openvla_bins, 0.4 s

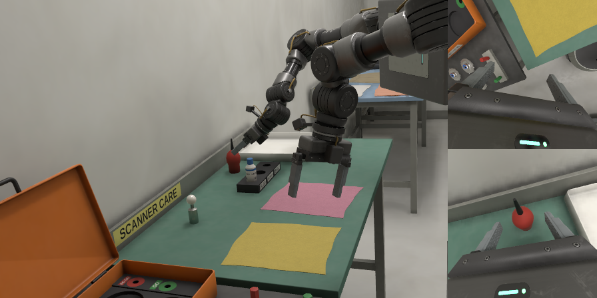R 61 -5 1980, -63 61 48, 39 -28 87, 89. L 202 94 1143, -16 96 22, 89 4 45, 110. Base. Camera 625, -10 -96 -27

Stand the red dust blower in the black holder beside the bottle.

111 153 143 128 128 128 206 128 128 128 128 128 128 255 128 128 128
